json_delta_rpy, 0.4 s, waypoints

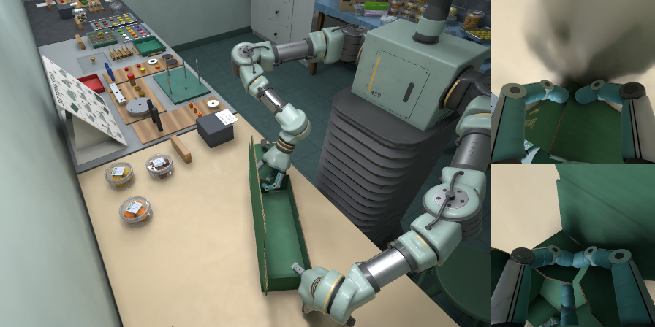R 486 -117 34, 50 -1 -87, -70 59 -41, 1, tips 0 -6 130, 3 4 130, -14 -3 131. L 591 208 14, -22 -41 -89, 74 52 -42, 13, tips 0 12 126, 11 -9 127, -13 -11 127. Base. Camera 898 381 805, -39 -58 -72, -81 58 -2

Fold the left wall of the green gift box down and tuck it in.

{"right": {"position": {"x": 1.3, "y": -0.9, "z": -8.4}, "rotation": {"roll": 0.0, "pitch": 0.5, "yaw": -0.2}, "grip": 0.06, "thumb": {"thumb_x": 0.0, "thumb_y": 14.0, "thumb_z": -10.6}, "index": {"index_x": -16.9, "index_y": -11.2, "index_z": -18.1}, "middle": {"middle_x": 27.2, "middle_y": -4.7, "middle_z": -20.7}}, "left": {"position": {"x": 2.6, "y": 1.2, "z": -4.5}, "rotation": {"roll": 0.9, "pitch": -0.7, "yaw": 0.4}, "grip": 0.00, "thumb": {"thumb_x": 0.0, "thumb_y": -7.3, "thumb_z": -2.5}, "index": {"index_x": -15.9, "index_y": 10.9, "index_z": -11.0}, "middle": {"middle_x": 13.7, "middle_y": 12.3, "middle_z": -10.2}}, "base": {"forward": 0.1, "left": 0.1, "turn_left": 0.0}}
